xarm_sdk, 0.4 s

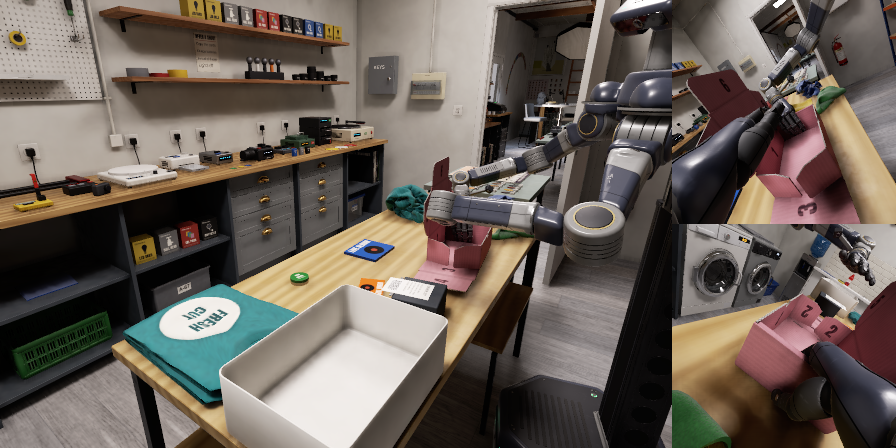R 429 -161 823, -18 20 -96, -5 98 21, 7, tips 19 44 123, 21 67 125, 4 65 124, -12 63 121, -28 67 109. L 442 145 942, -15 -43 -89, -8 90 -42, 29, tips 55 -104 74, 27 -143 97, 4 -153 102, -18 -145 97, -40 -123 85. Base. Camera 384 1221 1336, 36 -87 -33, -93 -38 -1
right.set_servo_cartesian([429.2, -161.2, 822.5, 167.4, -9.7, -175.2])
right.set_gripper_position(62)
right.move_thumb(19.1, 43.7, 123.4)
right.move_index(20.6, 66.8, 125.2)
right.move_middle(3.8, 64.6, 124.3)
right.move_ring(-12.0, 63.4, 120.5)
right.move_little(-27.9, 66.5, 109.2)
left.set_servo_cartesian([441.9, 145.3, 942.1, -154.6, -9.6, -179.5])
left.set_gripper_position(259)
left.move_thumb(55.1, -104.2, 74.1)
left.move_index(26.5, -143.5, 97.0)
left.move_middle(4.5, -153.4, 102.2)
left.move_ring(-17.9, -145.2, 97.2)
left.move_little(-40.2, -122.6, 85.3)
base.move(0.0, 0.0, 0.0)

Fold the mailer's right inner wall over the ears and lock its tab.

right.set_servo_cartesian([429.8, -160.1, 827.0, 167.1, -9.7, -175.2])
right.set_gripper_position(284)
right.move_thumb(16.2, 25.4, 123.9)
right.move_index(20.6, 75.1, 125.1)
right.move_middle(3.8, 71.7, 124.3)
right.move_ring(-12.1, 70.3, 121.1)
right.move_little(-27.5, 73.0, 109.2)
left.set_servo_cartesian([441.8, 145.5, 941.8, -154.6, -9.6, -179.5])
left.set_gripper_position(254)
left.move_thumb(55.2, -104.2, 74.0)
left.move_index(26.6, -143.5, 97.0)
left.move_middle(4.4, -153.1, 102.5)
left.move_ring(-17.9, -145.3, 97.0)
base.move(0.0, 0.1, 0.0)
